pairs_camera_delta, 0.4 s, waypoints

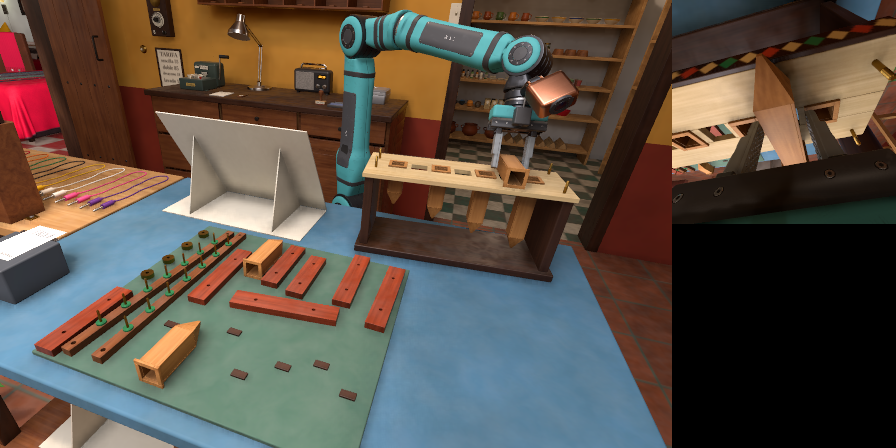R 383 -132 807, -14 99 7, 97 15 -18, 51. Base. Camera 1248, 4 -88 -47

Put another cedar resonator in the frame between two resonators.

position x=-19 y=+32 z=-75 rotation rx=+29.1 ry=+4.4 rz=-5.4
